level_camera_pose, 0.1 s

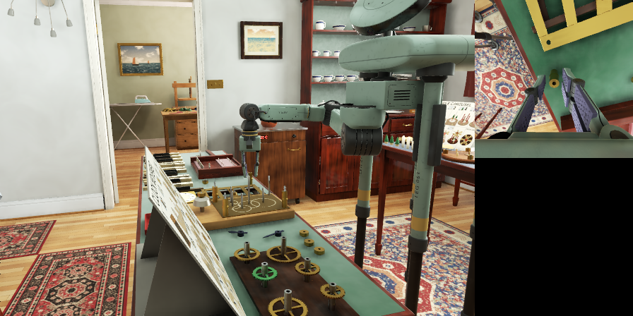R 46 361 1364, 0 100 0, -100 0 7, 30. Base. Camera 415, 0 22 98, 100 2 0
R511590591500600500400500507030 B500500500

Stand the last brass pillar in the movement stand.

R512594591500600500400500507000
